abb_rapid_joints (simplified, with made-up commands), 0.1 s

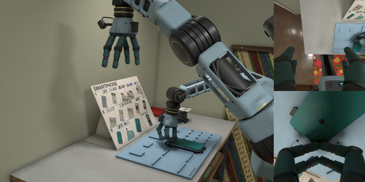R joints 105 51 -117 102 -85 63 93, 503 -209 27, 12 12 -99, -71 71 0, 0, tips 19 -5 109, 19 7 109, -19 6 109, -19 -6 109. L joints 138 7 -126 36 -40 114 -66, 521 152 411, 0 0 -100, 0 -100 0, 112, tips 19 66 131, 19 -66 131, -19 -66 131, -19 66 131. Torso joints 603. Base. Camera 79 869 497, 46 -86 -21, -88 -48 5
T_ROB_R: MoveAbsJ [104.9,50.8,-117.4,102.2,-84.6,63.3,93.4], v10, fine, tool0;
T_ROB_R: g_MoveTo 0.0;
T_ROB_R: Set_thumb [18.6,-5.2,108.6];
T_ROB_R: Set_index [18.6,6.8,108.5];
T_ROB_R: Set_middle [-18.6,6.2,109.5];
T_ROB_R: Set_ring [-18.6,-6.1,109.4];
T_ROB_L: MoveAbsJ [138.0,6.7,-126.2,35.6,-40.4,114.2,-65.9], v10, fine, tool0;
T_ROB_L: g_MoveTo 111.7;
T_ROB_L: Set_thumb [18.6,66.1,131.1];
T_ROB_L: Set_index [18.6,-66.1,131.0];
T_ROB_L: Set_middle [-18.6,-66.1,131.0];
T_ROB_L: Set_ring [-18.6,66.1,131.0];
Set_torso [603.0];
Set_base [0.0,0.0,0.0];

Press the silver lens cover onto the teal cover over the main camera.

T_ROB_R: MoveAbsJ [103.6,50.5,-117.9,101.6,-85.3,62.0,93.3], v60, fine, tool0;
T_ROB_R: Set_thumb [18.6,-0.2,105.6];
T_ROB_R: Set_index [18.6,-1.2,103.5];
T_ROB_R: Set_middle [-18.6,-1.8,103.5];
T_ROB_R: Set_ring [-18.6,1.9,103.5];
T_ROB_L: MoveAbsJ [137.5,6.2,-126.3,34.5,-40.5,114.5,-66.3], v50, fine, tool0;
Set_base [0.2,0.0,0.0];
